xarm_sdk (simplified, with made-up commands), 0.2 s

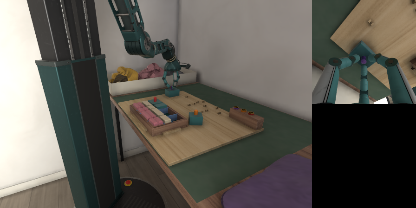R 91 487 76, 0 -1 -100, -32 -95 1, 26, tips 0 -21 152, 18 11 152, -18 10 152. Base. Camera 488 -470 374, -44 82 -37, 89 46 -2
arm.set_servo_cartesian([90.6, 487.5, 76.2, 179.7, 0.1, -18.4])
arm.set_gripper_position(148)
arm.move_thumb(0.0, -21.5, 152.2)
arm.move_index(18.5, 10.7, 152.4)
arm.move_middle(-17.9, 10.3, 152.1)
base.move(0.0, 0.0, 0.0)

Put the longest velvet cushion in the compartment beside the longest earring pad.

arm.set_servo_cartesian([90.6, 487.9, 69.6, 179.8, 0.1, -18.4])
arm.set_gripper_position(149)
arm.move_thumb(0.0, -21.0, 152.0)
arm.move_index(18.9, 10.6, 152.5)
arm.move_middle(-18.4, 10.2, 152.2)
base.move(-0.1, 0.0, 0.0)
